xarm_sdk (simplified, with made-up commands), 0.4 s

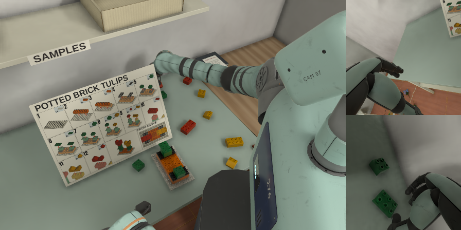R 457 -595 799, -1 -1 -100, 98 -21 -1, 27, tips 13 12 90, 13 67 91, 5 36 62. L 387 122 1014, 0 0 -100, -100 0 0, 81, tips 13 10 103, 18 -89 104, 3 -90 105. Base. Camera 226 253 1630, 7 -66 -75, -99 -16 4
right.set_servo_cartesian([457.5, -595.5, 799.1, -179.6, 0.4, 77.7])
right.set_gripper_position(288)
right.move_thumb(13.3, 11.7, 90.3)
right.move_index(13.1, 66.9, 91.4)
right.move_middle(5.0, 36.3, 61.9)
left.set_servo_cartesian([386.6, 122.2, 1013.9, 179.8, 0.1, -90.0])
left.set_gripper_position(850)
left.move_thumb(12.8, 10.3, 103.3)
left.move_index(17.8, -89.0, 104.3)
left.move_middle(3.4, -89.5, 105.2)
base.move(0.0, 0.0, 0.0)

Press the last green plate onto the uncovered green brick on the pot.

right.set_servo_cartesian([461.3, -593.9, 796.1, -180.1, -0.1, 76.6])
right.set_gripper_position(284)
right.move_thumb(12.5, 11.9, 90.3)
right.move_index(12.5, 66.7, 91.4)
right.move_middle(5.0, 36.3, 62.0)
left.set_servo_cartesian([385.7, 122.1, 1014.3, 179.8, 0.0, -90.0])
